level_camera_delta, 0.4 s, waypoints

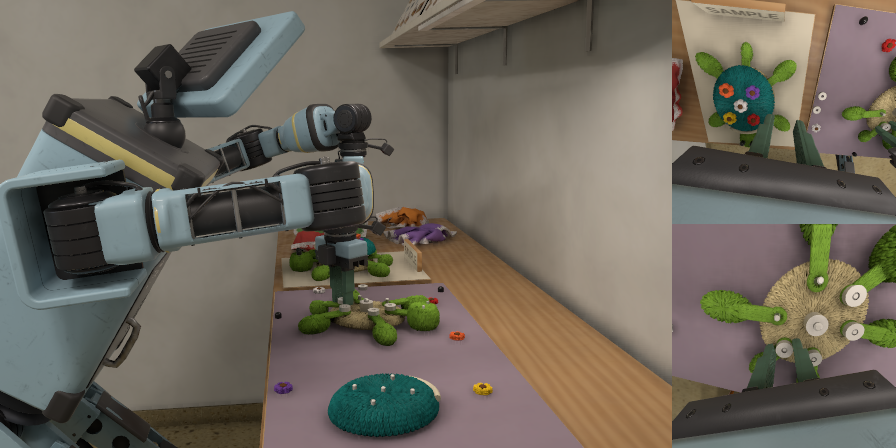R 1 386 1190, 1 100 0, 60 -1 -80, 25. L 37 248 1483, 0 100 -1, -5 -1 -100, 28. Base. Camera 440, -1 19 98, 100 3 0

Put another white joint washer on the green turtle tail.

R501491499500500500501 L500500500 B500500500
